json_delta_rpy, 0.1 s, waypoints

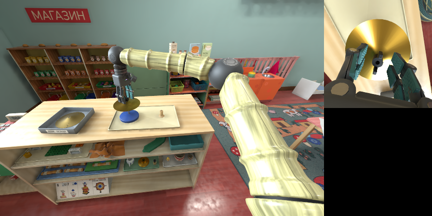R 769 157 151, 0 0 -100, -80 60 0, 54. Base. Camera 138 -7 501, 82 -6 -57, -8 -100 0

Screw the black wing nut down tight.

{"arm": {"position": {"x": 0.4, "y": 0.6, "z": 0.0}, "rotation": {"roll": 0.0, "pitch": -0.1, "yaw": -1.3}, "grip": 0.12}}
